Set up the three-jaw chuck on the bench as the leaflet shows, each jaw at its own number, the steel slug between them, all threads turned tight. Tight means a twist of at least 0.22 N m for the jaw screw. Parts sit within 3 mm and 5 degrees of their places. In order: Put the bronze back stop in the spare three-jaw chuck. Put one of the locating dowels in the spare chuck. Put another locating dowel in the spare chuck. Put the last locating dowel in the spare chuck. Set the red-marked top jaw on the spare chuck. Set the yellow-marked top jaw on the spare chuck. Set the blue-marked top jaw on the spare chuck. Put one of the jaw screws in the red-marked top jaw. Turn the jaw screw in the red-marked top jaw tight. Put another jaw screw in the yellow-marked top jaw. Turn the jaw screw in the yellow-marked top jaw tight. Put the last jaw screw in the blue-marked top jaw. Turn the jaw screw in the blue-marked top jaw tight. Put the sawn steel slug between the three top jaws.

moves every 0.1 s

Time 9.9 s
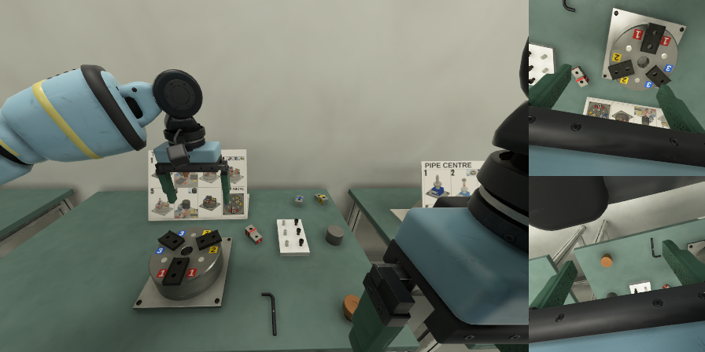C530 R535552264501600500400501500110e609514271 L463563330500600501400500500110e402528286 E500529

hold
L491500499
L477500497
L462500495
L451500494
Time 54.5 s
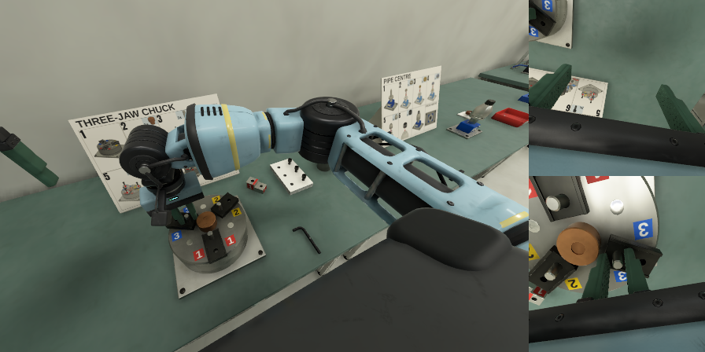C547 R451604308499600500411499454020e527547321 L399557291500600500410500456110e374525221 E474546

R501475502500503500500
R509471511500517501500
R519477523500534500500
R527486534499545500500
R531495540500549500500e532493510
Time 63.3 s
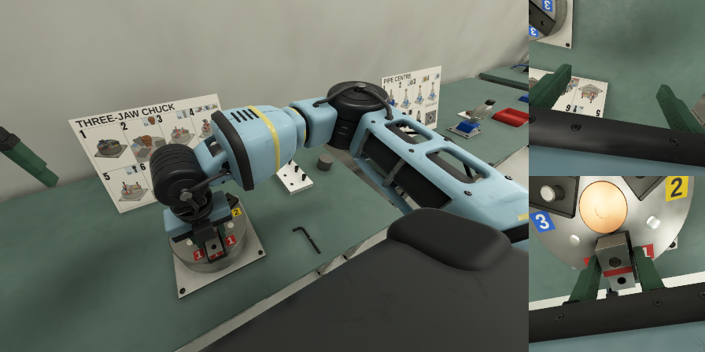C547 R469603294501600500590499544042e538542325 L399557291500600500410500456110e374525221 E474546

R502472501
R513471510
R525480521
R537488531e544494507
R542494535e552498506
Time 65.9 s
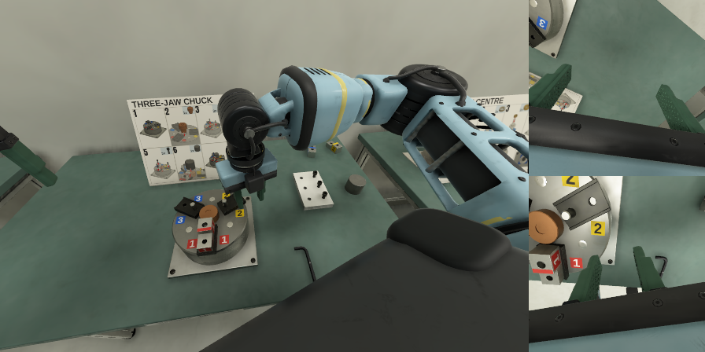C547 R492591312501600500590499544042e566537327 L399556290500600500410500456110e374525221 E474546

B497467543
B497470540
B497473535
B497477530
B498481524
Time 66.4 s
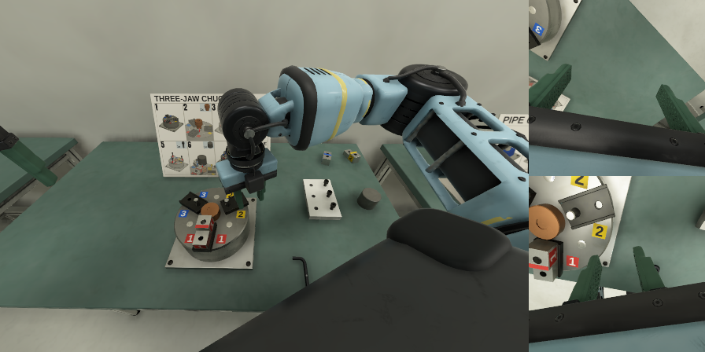C547 R491591312500600500590499544042e566537327 L399556290500600500410500456110e374525221 E474546

B499486518
B499491512
hold
hold
hold
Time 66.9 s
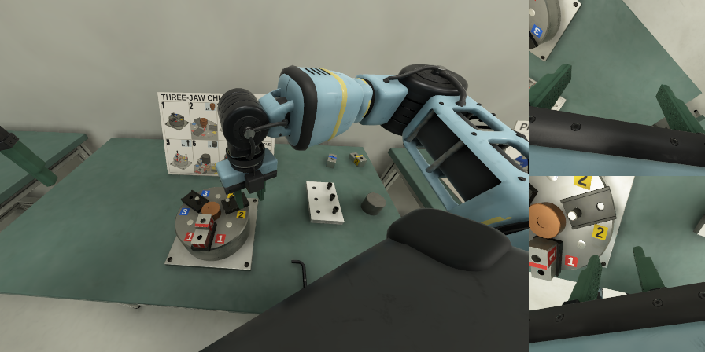C547 R491591312500600500590499544042e566537327 L399556290500600500410500456110e374525221 E474546

hold
hold
hold
hold
hold
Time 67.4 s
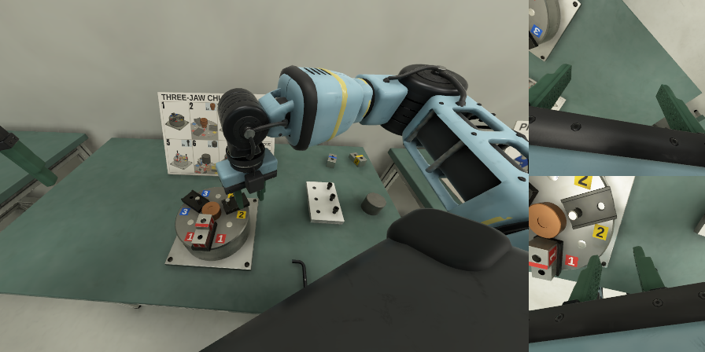C547 R492591312500600500590499544042e566537327 L399556290500600500410500456110e374525221 E474546

R514500510500495500540
R529500522500490500540
R542500531500486500540
R548500536500484500529
R551500538500483500500
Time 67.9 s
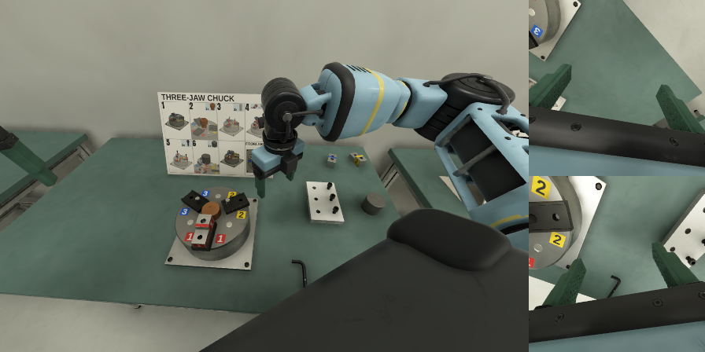C547 R510591326500600500578500563086e584539325 L399556290500600500410500456110e374525221 E474546

R552500539500482500500e547503483
R552501539500482499500
R552501538500482499500
R552502538500482499500
R552503539501482500500
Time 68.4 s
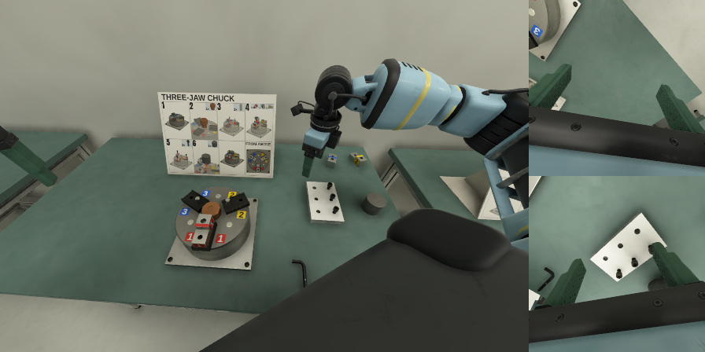C547 R538591347500600500553500585086e606542315 L399556290500600500410500456110e374525221 E474546

R552503539501482500500
R551504538500482499500e518501487
R551506538500482499500e513499490
R551506539501482499500
R552507538501482499500
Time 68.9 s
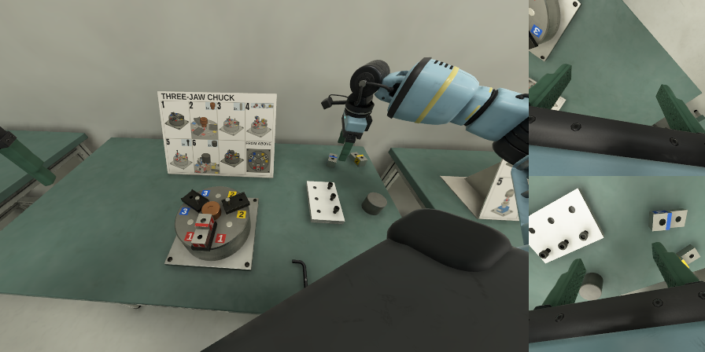C547 R566594367500600500523500597086e615543309 L399556290500600500410500456110e374524221 E474546

R551510538500482499500
R551514538500482499500
R549516537501482499500
R547522535501482499500
R543529533500482499500
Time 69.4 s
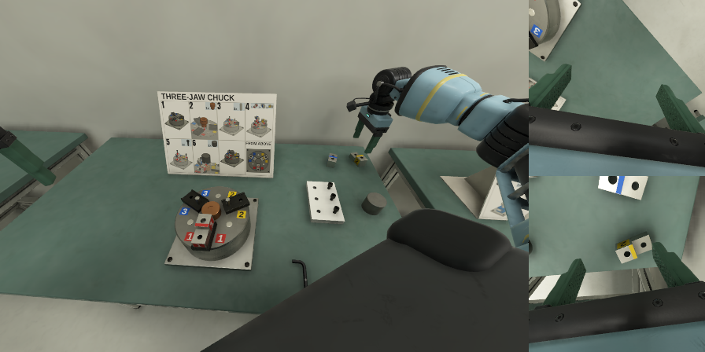C547 R593603386500600499490501600086e612546311 L399556290500600500410500456110e374524221 E474546

R531534524500485499500
R517533515501488499500
R507520507501493499500
R501507502
R499501501501499500500
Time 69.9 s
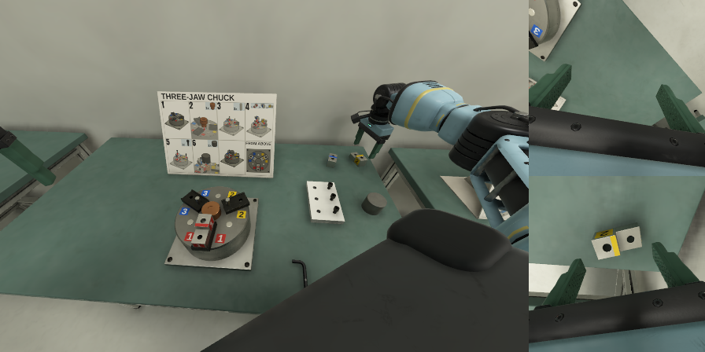C547 R600614392500600500476500597086e605551316 L399556290500600500410500456110e374524221 E474546

hold
hold
hold
hold
R497513500
R495525500
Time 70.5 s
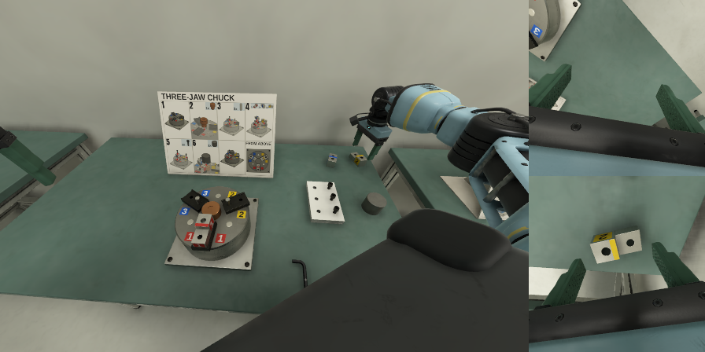C547 R599618392500600500475500597086e605552316 L399556290500600500410500456110e374524221 E474546

R496528500
R499521500
R500511500e496502502
R500504500
hold
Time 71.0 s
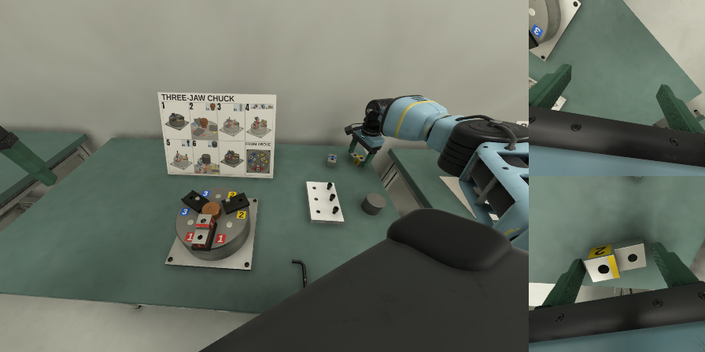C547 R598626392500600500475500597086e602555317 L399556290500600500410500456110e374525221 E474546

hold
hold
R500499500500500500460
R500499500500500500460
R500500500500500500460
R500500500500500500460
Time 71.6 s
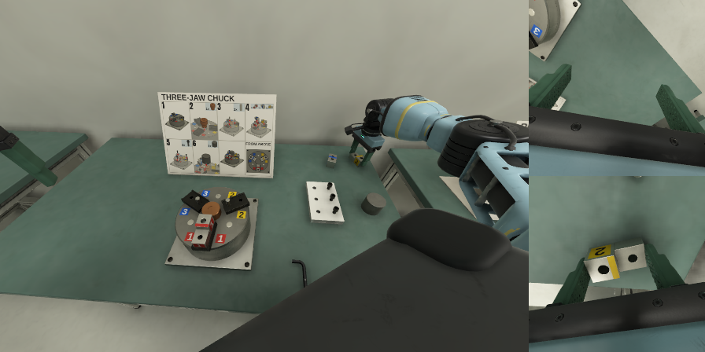C547 R598626392500600500475500597068e602556317 L399556290500600500410500456110e374525221 E474546

R500500500500500500490
R500500500500500500490
R500500500500500500490
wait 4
R499484499500503500500
R495466497500507500500
R484452492500511500500
R471448484500515501500
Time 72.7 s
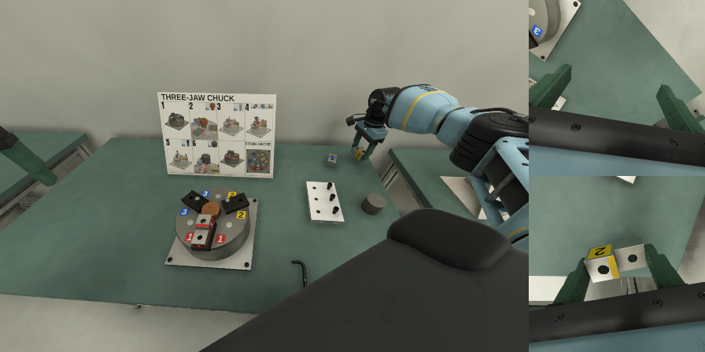C547 R595614390500600500485500599068e606550315 L399556290500600500410500456110e374525221 E474546

R461452477500517501500
R454461473500517501500
R448470470500517501500
R445476469500517501500e501490499
R444480468500517501500e495491504
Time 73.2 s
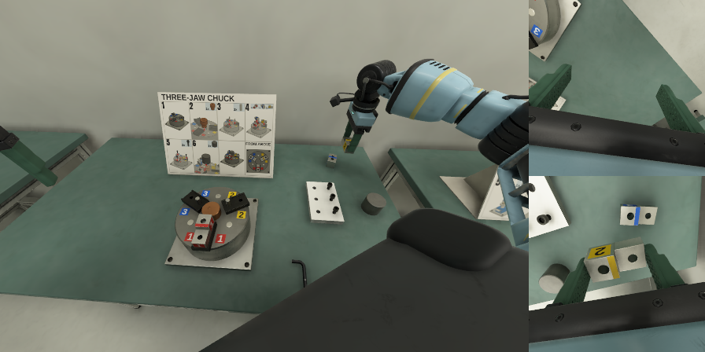C547 R571595376500600501516499599068e612544311 L399556290500600500410500456110e374525221 E474546

R442484466499517501500e491493506
R442487466499516501500e487495509
R441488466500516501500e483494511
R442492465499517500500e479495513
R442492466499517500500e474495515
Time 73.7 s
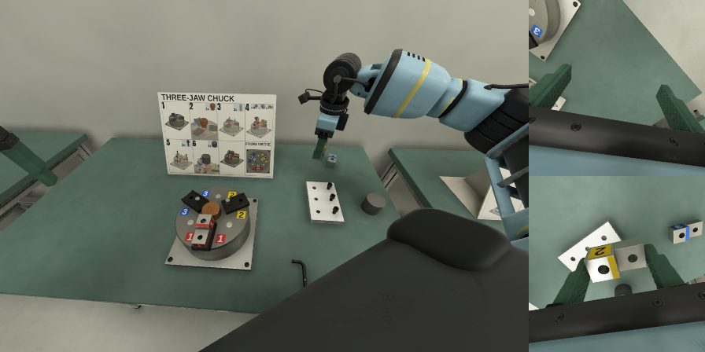C547 R541589358500600500545500589068e604541316 L399556290500600500410500456110e374525221 E474546

R442495466499517501500e469494516
R442495466500517501500e467493515
R442496466500516501500e462493515
R442497465500516500500e458493514
R443498466500517500500e455493512
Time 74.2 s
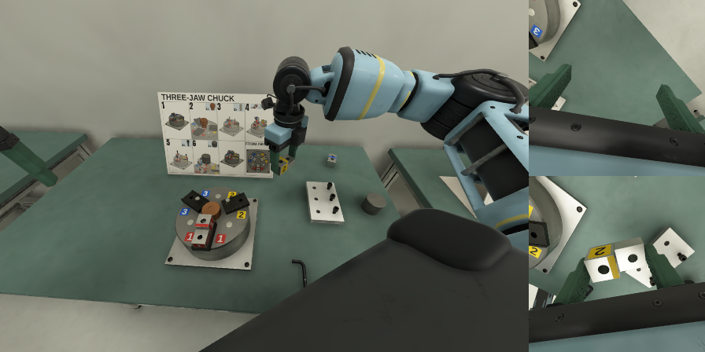C547 R510587340500600500570500571068e585538324 L399557290500600500410500456110e374525221 E474546

R443498466500517501500
R444502466499517500500
R446503468500516500500
R458510474500513501500
R472516482500509501500
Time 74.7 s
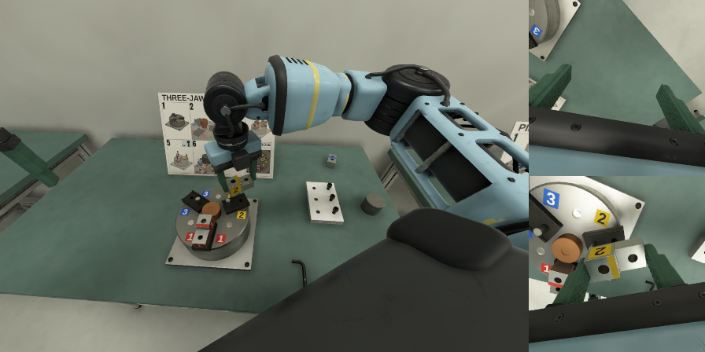C547 R482590324501600500588499548068e559537328 L399557291500600500410500456110e374525221 E474546

R487512492500505501500
R496504498
hold
hold
R501503500499500499500
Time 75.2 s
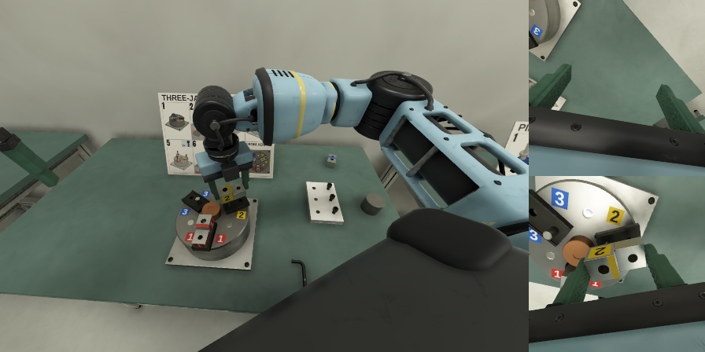C547 R478593322500600500590500544068e555539328 L399557291500600500410500456110e374525221 E474546

R501508501498500498500e497500500
R501510501
R500508500
R500507500
R501508500
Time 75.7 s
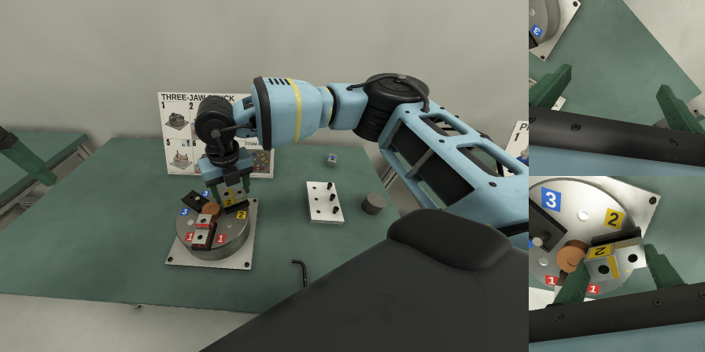C547 R479598322502600498590499544068e554540327 L399556290500600500410500456110e374525221 E474546

R501509500
R500508499
R500504500
R500502500
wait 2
R500500500500499501500
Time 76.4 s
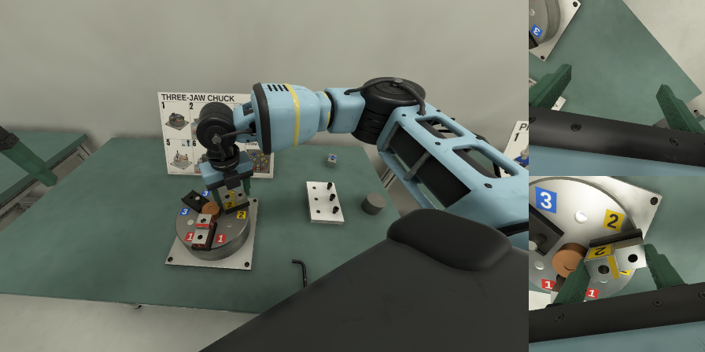C547 R479600322502600498590499544068e554542328 L399556290500600500410500456110e374525221 E474546

R499498500
R499499500
R500501500500500501500
R500502500
hold
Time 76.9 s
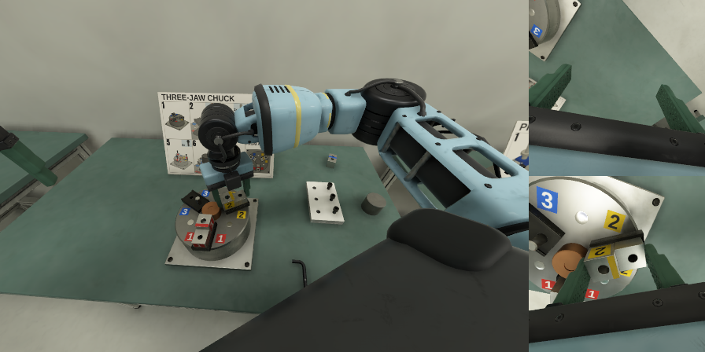C547 R479601322501600498590500545068e555542328 L399556290500600500410500456110e374525221 E474546

hold
R500501500500500500510
R500501500500500500508
hold
hold
hold
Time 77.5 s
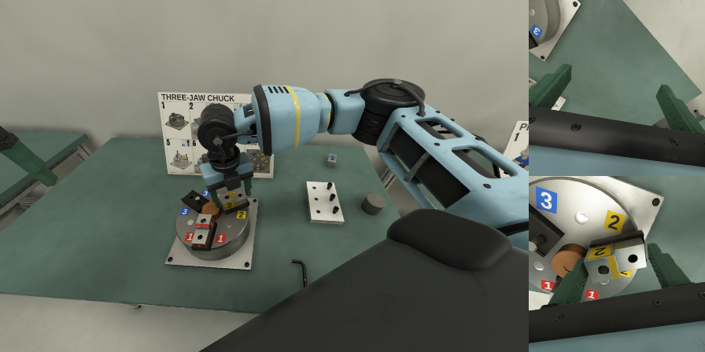C547 R479601322501600498590500544076e554542328 L399556290500600500410500456110e374525221 E474546

hold
R500486500
R503472502500498500500
R518474513500488500500
R536486526500476500500
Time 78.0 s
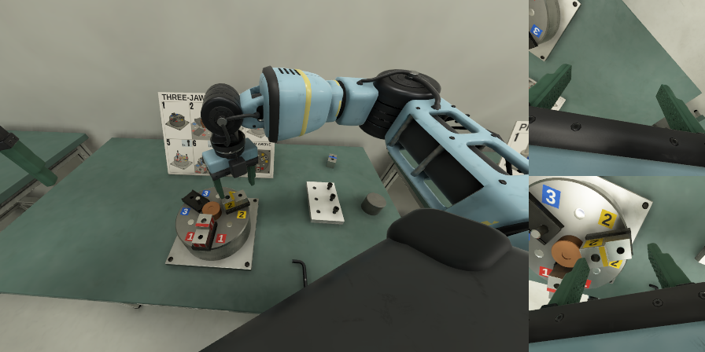C547 R484593325501600498583500555076e558539328 L399556290500600500410500456110e375525221 E474546

R548494536500468500500
R553498539500465500500
R554501539500464500500
R554501539500464500474e544503491
R554502539501464499500e541502489
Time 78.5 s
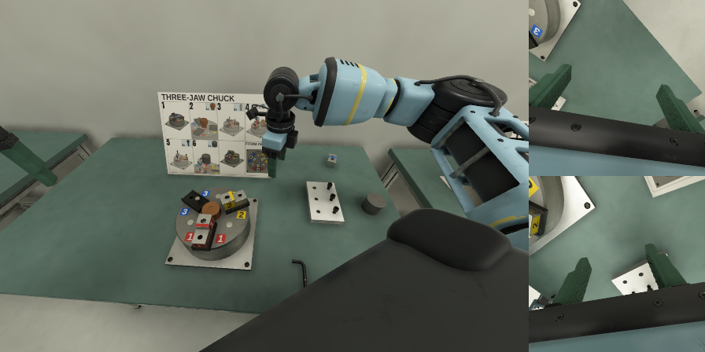C547 R512592346501600499533501594063e583540325 L399556290500600500410500456110e374525221 E474546

R555503540501464499500e537504488
R555505540500464499500e532504488
R554506539500463500500e528503488
R554508539500463500500
R554509539500464500500
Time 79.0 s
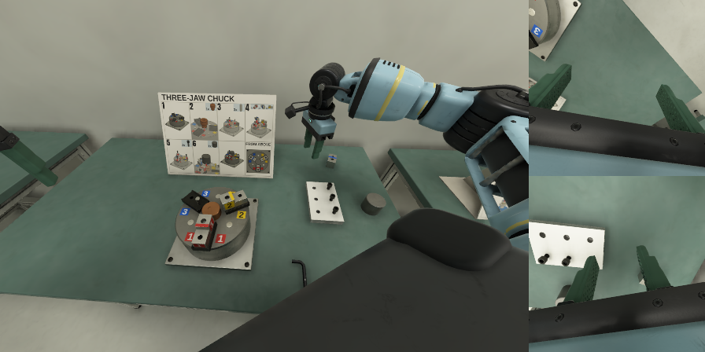C547 R541595367500600499467501594050e599543319 L399557291500600500410500456110e374525221 E474546

R552513537500465499500
R551515537501465499500
R549522535501464499500
R546529533500464500500
R534535525500468500500
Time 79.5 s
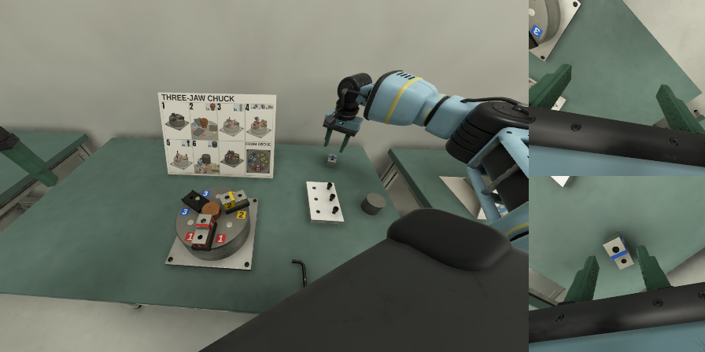C547 R567607386499600499417500556050e602548317 L399556291500600500410500456110e374525221 E474546

R521536515500474499500
R509524507500484499500
hold
R499501500501499500500
hold
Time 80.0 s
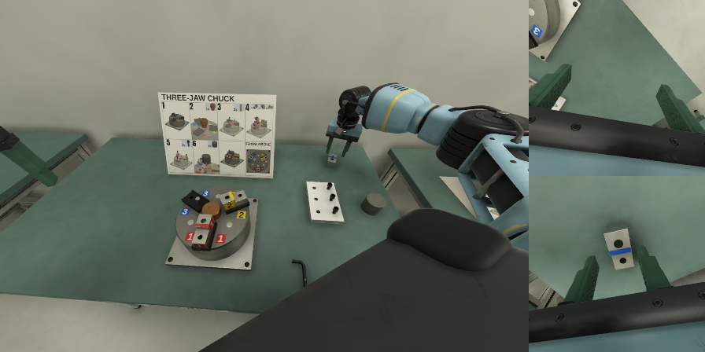C547 R571615388500600500408500539050e601552318 L399556291500600500410500456110e374525221 E474546

hold
R498513501
R496526501500501500500
R496528501
R499521501
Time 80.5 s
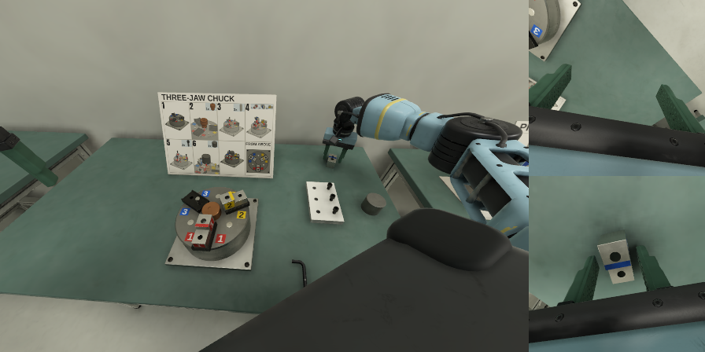C547 R570625389500600500408500540050e599555319 L399557291500600500410500456110e374525221 E474546

R500512500
hold
hold
R500500500500500500460
R500500500500500500460
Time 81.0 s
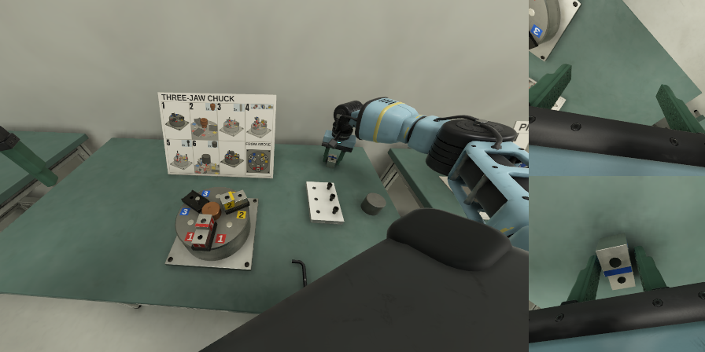C547 R570627389500600500408500540037e598556319 L399557291500600500410500456110e374525221 E474546

R500500500500500500460
R500500500500500500468
hold
hold
R499484499500497500500e503489500
R495467498500493500500
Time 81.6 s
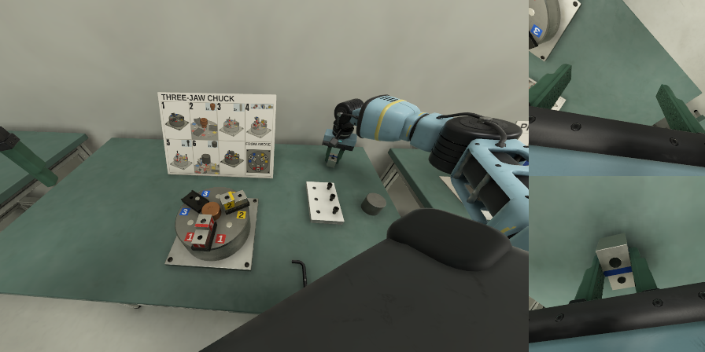C547 R569623388500600500407500537032e599555319 L399557290500600500410500456110e374525221 E474546

R484451493500489500500
R473447485500485500500
R463452480500483500500
R455461475500483500500
R449469472500483500500
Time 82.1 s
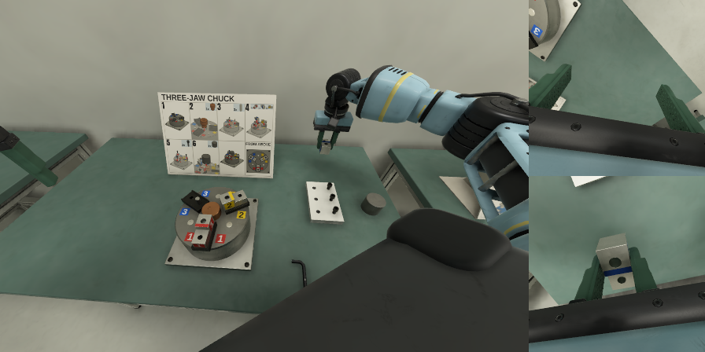C547 R552600378500600500400500509032e600546318 L399556290500600500410500456110e374525221 E474546

R447474470500483500500
R445480469499483500500e482490508
R443483469499483500500e476489510
R444487469500483500500
R444489468500483501500
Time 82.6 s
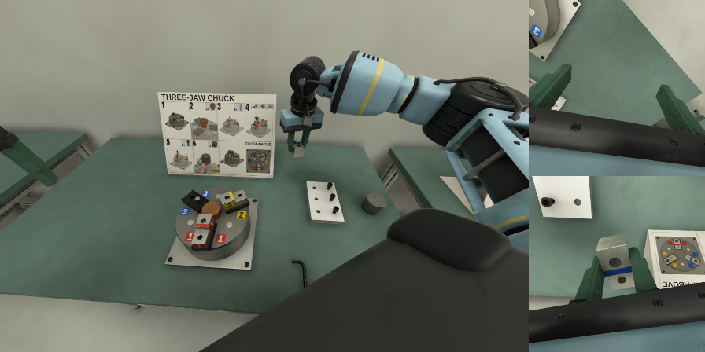C547 R523591362501600500403501478032e590541323 L399556290500600500410500456110e374525221 E474546

R444491468500483501500
R444492468500483500500
R444494468500483500500e459494508
R444495468500483500500e456495506
R444496468500483500500e455495503
